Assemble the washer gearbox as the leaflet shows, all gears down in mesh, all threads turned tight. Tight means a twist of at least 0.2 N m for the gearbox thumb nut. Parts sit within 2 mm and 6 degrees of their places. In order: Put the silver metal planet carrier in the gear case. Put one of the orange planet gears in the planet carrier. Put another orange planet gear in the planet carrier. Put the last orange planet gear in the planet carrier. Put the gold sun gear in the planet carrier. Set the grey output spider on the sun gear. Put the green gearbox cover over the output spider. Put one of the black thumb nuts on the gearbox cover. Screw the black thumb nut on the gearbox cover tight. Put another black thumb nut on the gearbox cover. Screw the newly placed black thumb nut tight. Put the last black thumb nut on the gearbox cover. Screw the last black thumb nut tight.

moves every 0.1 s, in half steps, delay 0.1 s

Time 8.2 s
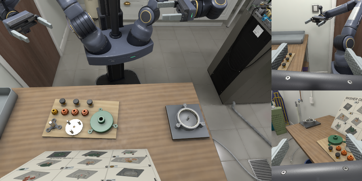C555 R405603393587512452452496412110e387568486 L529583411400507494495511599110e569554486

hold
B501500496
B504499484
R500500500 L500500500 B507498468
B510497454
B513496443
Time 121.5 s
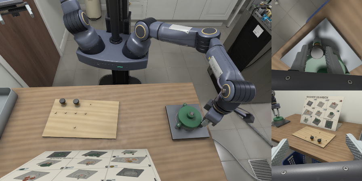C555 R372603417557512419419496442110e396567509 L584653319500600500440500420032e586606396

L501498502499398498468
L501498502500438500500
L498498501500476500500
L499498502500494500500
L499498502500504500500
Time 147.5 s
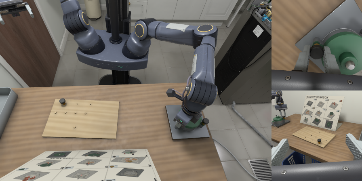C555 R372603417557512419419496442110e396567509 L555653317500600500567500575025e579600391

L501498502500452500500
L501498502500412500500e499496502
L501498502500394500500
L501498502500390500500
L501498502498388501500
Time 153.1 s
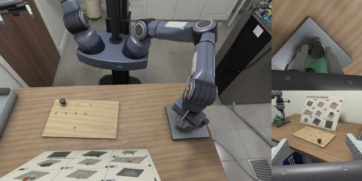C555 R372603417557512419419496442110e396567509 L555653317500600500424500564032e577595392

L501498502498388501500
L501498502498388501500
L499498502500392500500
L499498502500390500500
L500498500500388500500e492490500
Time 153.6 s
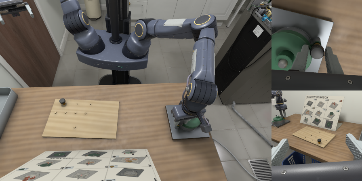C555 R372603417557512419419496442110e396567509 L555653317500600500405500468032e575590393

L500498500500390500500
L501500502500390500500
L501498502498396501468
L501498502498434501500
L501498502500478500500
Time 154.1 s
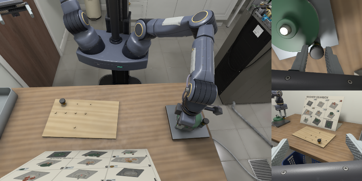C555 R372603417557512419419496442110e396567509 L555653317500600499479499402032e572586393

L501498502500494500500
L501498502500504500500
L501498502500546500500
L501498502500588500500
L501498502500606500500
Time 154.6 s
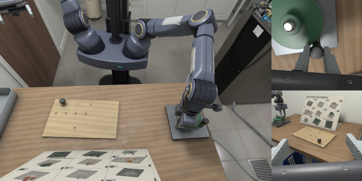C555 R372603417557512419419496442110e396567509 L555653317500600499475499403024e572586393

L501498502500612500500
L501498502500612500500
L501498502499608498500e512520497
L501498502499612498500
L501498502499612498500
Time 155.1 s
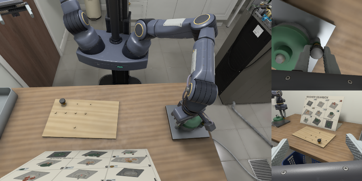C555 R372603417557512419419496442110e396568509 L555653317500600499404499471024e575591393

L501498504499610498500
L501498504499612498500
L501498502499610498500
L501498502499610498500
L501498502499610498500
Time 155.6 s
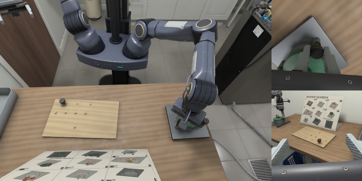C555 R372603417557512419419496442110e396568509 L555653317499600500427500569024e577595392

L501498502499610498500
L501498502499610498500e508518498
L502498501499610498500
L502498501499612498500
L502498501500604500500
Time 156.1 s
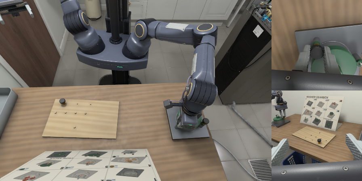C555 R372603417557512419419496442110e396568509 L555653317500600500523500597024e579599391

L501498502500564500500
hold
hold
hold
L501498502500498500510
L502498501500490500508
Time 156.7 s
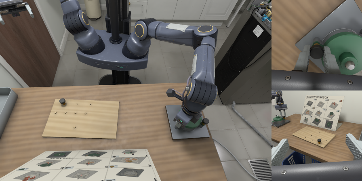C555 R372603417557512419419496442110e396568509 L555653317500600500566500575024e579600391

L502498501500454500500
L501498502500412500500
L499498502498392501500
L499498502498390501500e499490502
L499498502500392500500
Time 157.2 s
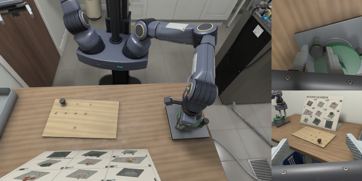C555 R372603417557512419419496442110e396568509 L555653317500600500517500599032e579598392

L500500500500390500500
L500498500500388500500
L501498502500388500500
L501498502498390501500
L501498502498390501500
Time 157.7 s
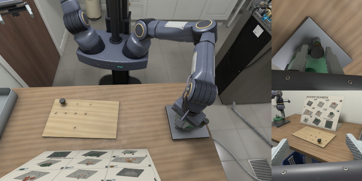C555 R372603417557512419419496442110e396567509 L555653317500600500424500565032e577595392

L499498502500392500500
L499498502500390500500e494490500
L501498502500388500500
L502498501500388500500
L501498502500390500500
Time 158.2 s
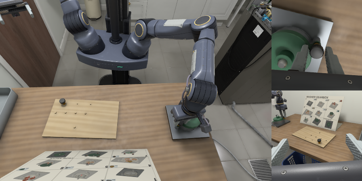C555 R372603417557512419419496442110e396567509 L555653317500600500406500467032e575591393

L499498502498392501500
L499498502498390501500
L501498502500396500468
L500498500500434500500
L500498500500476500500
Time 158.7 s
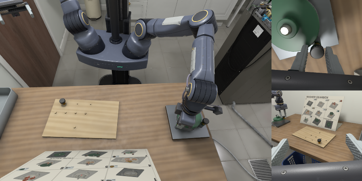C555 R372603417557512419419496442110e396567509 L555653317500600500478500402032e572586393

hold
L501500502500506500500
L501500502500546500500
L501500502500588500500
L501500502500606500500e516520500
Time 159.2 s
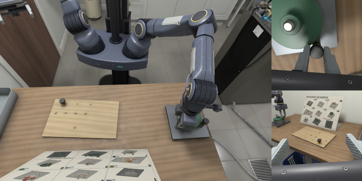C555 R372603417557512419419496442110e396567509 L555653317500600500475500403025e572586393

L501500502500610500500
L501500502500612500500
L501500502500612500500
L501500502500612500500
L501500502500610500500
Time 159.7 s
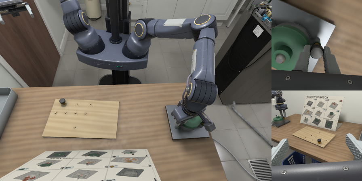C555 R372603417557512419419496442110e396567509 L555653317500600500404500472025e575591393

L501500502500610500500
L501498502499612498500
L501498502499610498500
L501498502499610498500e510522497
L501498502499610498500
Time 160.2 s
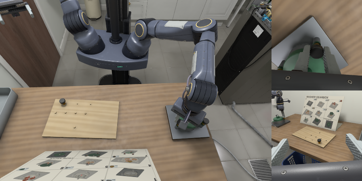C555 R372603417557512419419496442110e396567509 L555653317500600500428500569025e577594392

L501498502500612500500
L501498502500610500500
L501498502500610500500
L501498502500610500500
L501498502500602500500
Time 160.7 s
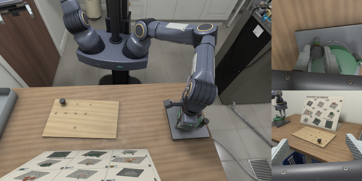C555 R372603417557512419419496442110e396567509 L555653317500600500523500597025e579599391

L501498502500564500500
hold
hold
hold
L501498502500498500510
L501498502500490500507
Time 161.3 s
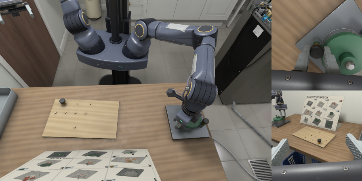C555 R372603417557512419419496442110e396567509 L555653317500600500566500575025e580600391

L501498502500454500500
L501498502500412500500
L501498502500394500500
L501498502500390500500e497490503
L501498502500390500500
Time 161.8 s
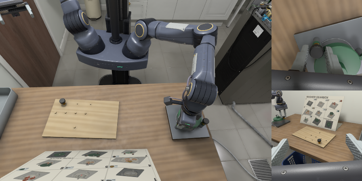C555 R372603417557512419419496442110e396567509 L555653317500600500517500599032e579598391

L501498502500388500500
L498498501498390501500
L500498500498392499500
L501498502500392500500
L501500502500392500500e496492501
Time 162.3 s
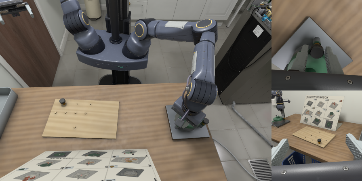C555 R372603417557512419419496442110e396567509 L555653317500600500424500564032e577594392

L501498502500390500500
L501498502500390500500
L501498502498390501500
L499498502498388501500
L499498502500388500500
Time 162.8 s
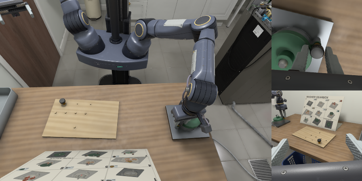C555 R372603417557512419419496442110e396567509 L555653317500600500405500468032e575591393

L501498502500390500500
L501498502500392500500
L501498502500398500468
L500498500498436501500
L501500502500474500500e502504501
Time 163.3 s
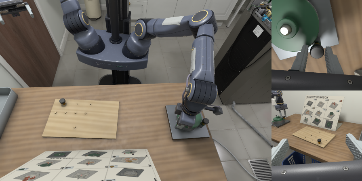C555 R372603417557512419419496442110e396567509 L555653317500600500477500403032e572586393

hold
L501500502500506500500
L501500502500546500500
L501500502500588500500
L501500502500608500500
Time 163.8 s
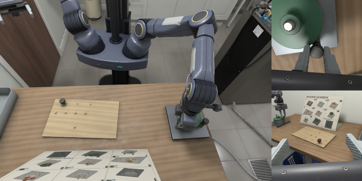C555 R372603417557512419419496442110e396567509 L555653317500600499475500403025e573587393

L501500502500612500500
L501500502500610500500
L501498502500608500500
L501498502499608498500
L501498502499610498500
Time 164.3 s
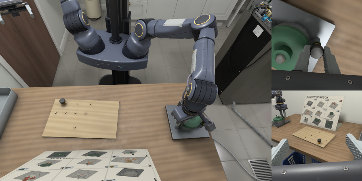C555 R372603417557512419419496442110e396567509 L555653317500600499404499472025e575591393

L501498502499610498500
L501498502499612498500e509520494
L501498502499610498500
L501498502499610498500
L501498502499610498500
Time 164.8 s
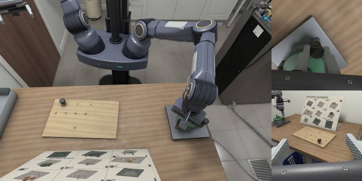C555 R372603417557512419419496442110e396567509 L555653317500600500427500569025e578595392

L501498502499610498500
L501498502499610498500
L501498502500612500500
L501498502500610500500
L501498502500602500500e506516498
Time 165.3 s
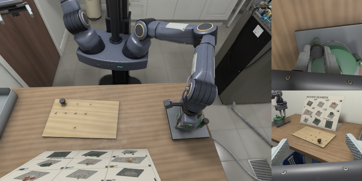C555 R372603417557512419419496442110e396567509 L555653317500600500523500597025e579599391

L501498502500566500500
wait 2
L501498502500500500500
L501498502500500500510
L501498502500500500507
L501498502500490500500
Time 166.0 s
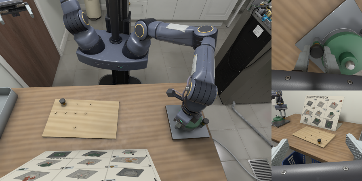C555 R372603417557512419419496442110e396567509 L555653317500600500566500575025e580601391

L501498502500452500500
L501498502500412500500
L501498502500394500500
L501498502498390501500
L501498502498388501500
